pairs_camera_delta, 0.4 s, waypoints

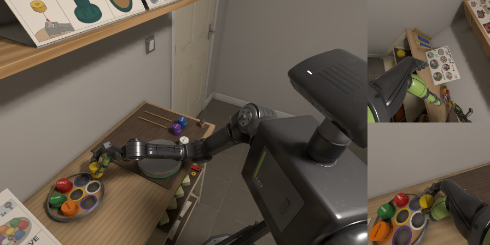R -356 181 859, -64 74 19, -48 -58 65, 40, tips 14 20 124, 24 74 125, 6 75 125, -10 41 57, -21 41 51. L 3 419 273, -63 -45 63, 73 -61 30, 96, tips 15 12 123, 21 -106 124, 4 -106 125, -13 -107 122, -28 -104 102. Base. Camera 795, 4 -76 -64

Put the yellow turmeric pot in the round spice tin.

R: position x=-44 y=+36 z=-51 rotation rx=-0.5 ry=+0.9 rz=+1.1 grip=-15 thumb thumb_x=+2 thumb_y=+17 thumb_z=-3 index index_x=-1 index_y=-10 index_z=-2 middle middle_x=+0 middle_y=-8 middle_z=-2 ring ring_x=-1 ring_y=+1 ring_z=-1 little little_x=+0 little_y=+0 little_z=+0 | L: position x=+0 y=+1 z=+0 rotation rx=+0.0 ry=+0.0 rz=+0.1 | base forward=+0 left=+0 turn_left=+0.0
